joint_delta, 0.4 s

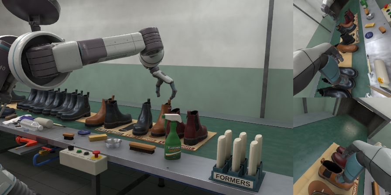R joints 132 22 -114 75 76 -89 125, 907 -148 989, 7 9 -99, 33 -94 -6, 73, tips 22 11 153, 30 104 154, 6 105 154. L joints 117 116 -81 128 108 -57 -44, 444 539 1062, 20 17 -96, -67 74 -1, 60, tips 21 -17 153, 30 -98 155, 6 -98 154. Torso joints 424. Base. Camera -403 -1236 1253, 71 68 -16, 69 -72 1

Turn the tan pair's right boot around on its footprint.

R500494498494503501495501t500500500i500500500m500500500 L501500500499501500499499t500500500i500500500m500500500 B500500500
